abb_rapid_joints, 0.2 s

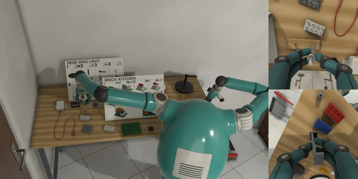R joints 94 61 -62 132 86 -84 -58, 379 -81 109, 9 18 -98, -86 51 2, 0, tips 0 -7 145, 12 8 146, -12 8 146. L joints 110 134 -117 75 111 -74 -110, 180 752 100, 0 0 -100, -37 93 0, 8, tips 0 12 145, 12 -13 146, -12 -13 147. Torso joints 422. Base. Camera -1043 156 1416, 73 15 -67, 22 -97 3
T_ROB_R: MoveAbsJ [93.7,60.7,-61.8,131.6,86.0,-83.8,-57.8], vmax, fine, tool0;
T_ROB_R: g_MoveTo 0.0;
T_ROB_R: Set_thumb [0.0,-7.3,144.8];
T_ROB_R: Set_index [11.5,8.1,145.7];
T_ROB_R: Set_middle [-11.5,8.2,145.7];
T_ROB_L: MoveAbsJ [110.1,134.0,-116.5,75.2,110.5,-74.5,-110.3], vmax, fine, tool0;
T_ROB_L: g_MoveTo 7.5;
T_ROB_L: Set_thumb [0.0,11.6,144.9];
T_ROB_L: Set_index [11.5,-12.9,146.1];
T_ROB_L: Set_middle [-11.5,-13.2,146.6];
Set_torso [422.1];
Set_base [0.0,0.0,0.0];

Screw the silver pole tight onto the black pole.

T_ROB_R: Set_thumb [0.0,17.8,129.7];
T_ROB_R: Set_index [11.5,-15.7,131.9];
T_ROB_R: Set_middle [-11.5,-15.5,131.9];
T_ROB_L: MoveAbsJ [110.0,133.9,-116.3,75.1,110.5,-74.7,-110.3], vmax, fine, tool0;
T_ROB_L: g_MoveTo 0.0;
T_ROB_L: Set_thumb [0.0,-5.9,135.9];
T_ROB_L: Set_index [11.5,-0.5,140.7];
T_ROB_L: Set_middle [-11.5,2.0,140.4];
Set_base [-0.1,0.0,0.0];
